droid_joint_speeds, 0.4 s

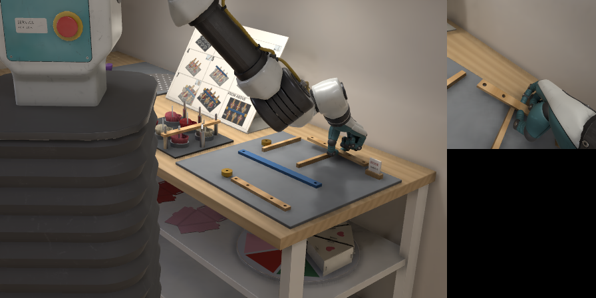R joints 1 41 69 19 -45 52, 404 -605 813, 8 8 -99, 63 -78 -2, 4, tips 18 33 106, 19 60 108, 7 44 66, -10 41 58, -21 40 53. Torso joints 438. Base. Camera -1097 -270 1447, 92 -2 -38, -1 -100 1

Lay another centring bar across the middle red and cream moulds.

[-0.10, 0.10, 0.26, 0.07, -0.12, 0.03, 1.00, 0.000, 0.000, 0.000, 0.000, 0.000, 0.000, 0.000, 0.003, -0.004, -0.002, 0.002, -0.001, 0.000, 0.000, 0.000, 0.000, 0.000, 0.000, 0.000]
